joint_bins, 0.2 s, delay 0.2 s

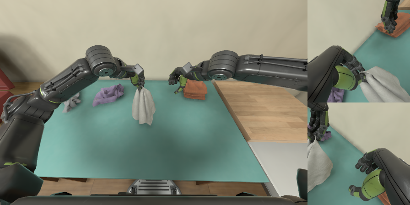R joints 113 51 -105 120 70 -48 66, 485 -95 1055, 9 26 -96, 93 31 17, 42, tips 15 18 124, 21 76 125, 4 75 126, -12 76 122, -27 79 109. L joints 75 37 -57 118 57 -83 50, 488 66 1058, 11 -14 -98, -91 37 -15, 0, tips 18 -42 123, 21 -55 126, 4 -52 124, -13 -49 121, -27 -52 109. Torso joints 402. Base. Head 0 48. Camera 102 1 1370, 67 0 -74, 0 -100 0

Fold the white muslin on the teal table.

117 152 130 138 121 145 141 113 128 128 128 128 128 128 128 128 128 128 128 128 128 128 128 134 128 132 130 131 124 129 0 128 128 128 128 128 128 128 128 128 128 128 128 128 128 128 128 128 128 128 128 128
